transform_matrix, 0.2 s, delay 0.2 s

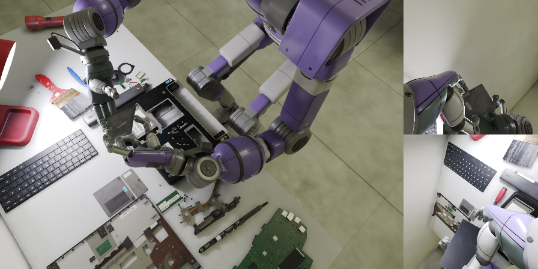R 555 -22 192, 12 99 -2, 26 -5 -96, 96, tips 14 -27 114, 21 121 115, 4 121 116, -13 122 112. L 550 8 204, -5 -98 18, -96 0 -26, 40, tips 15 -11 113, 15 -87 114, 7 -44 64, -10 -42 57. Base. Camera 655 340 788, -35 -30 -89, -76 65 8
right matrix: 0.957 0.262 0.122 0.555 -0.113 -0.052 0.992 -0.022 0.266 -0.964 -0.021 0.192; gripper: 0.096; thumb: 0.014 -0.027 0.114; index: 0.021 0.121 0.115; middle: 0.004 0.121 0.116; ring: -0.013 0.122 0.112
left matrix: -0.259 -0.965 -0.047 0.550 0.181 -0.001 -0.983 0.008 0.949 -0.264 0.175 0.204; gripper: 0.040; thumb: 0.015 -0.011 0.113; index: 0.015 -0.087 0.114; middle: 0.007 -0.044 0.064; ring: -0.010 -0.042 0.057
base: 0.000 0.000 0.000

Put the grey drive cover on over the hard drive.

right matrix: 0.958 0.259 0.121 0.558 -0.117 -0.032 0.993 -0.003 0.261 -0.965 0.000 0.191; thumb: 0.015 -0.027 0.113
left matrix: -0.260 -0.964 -0.047 0.550 0.181 -0.001 -0.983 0.008 0.948 -0.264 0.175 0.204; gripper: 0.025; thumb: 0.014 -0.016 0.112; index: 0.016 -0.076 0.113; middle: 0.007 -0.044 0.065
